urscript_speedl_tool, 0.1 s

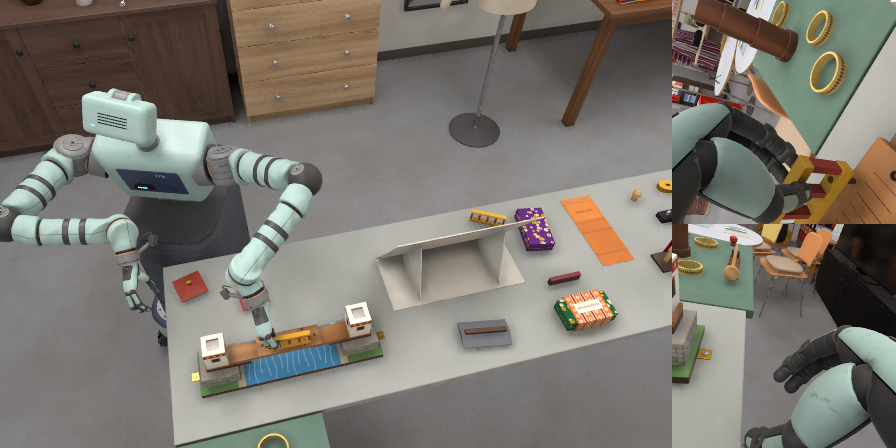R -494 1307 799, 47 87 -16, -24 -5 -97, 42, tips 13 12 104, 17 66 105, 3 67 105. L -152 1288 671, 33 94 3, -21 5 98, 8, tips 13 -29 103, 19 -49 105, 4 -50 104. Base. Camera 1445, 0 78 63, 100 0 0

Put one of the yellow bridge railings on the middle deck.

speedl(in_tool([0.000, 0.000, 0.000, 0.00, 0.00, 0.00]), a=5) # right
rq_move(122) # right
set_thumb([0.000, 0.000, 0.000]) # right
set_index([0.000, 0.000, 0.000]) # right
set_middle([0.000, 0.000, 0.000]) # right
speedl(in_tool([0.005, -0.001, 0.022, 0.00, 0.00, 0.00]), a=5) # left
rq_move(255) # left
set_thumb([0.000, 0.000, 0.000]) # left
set_index([0.000, 0.000, 0.000]) # left
set_middle([0.000, 0.000, 0.000]) # left
set_base([0.000, 0.000, 0.00])
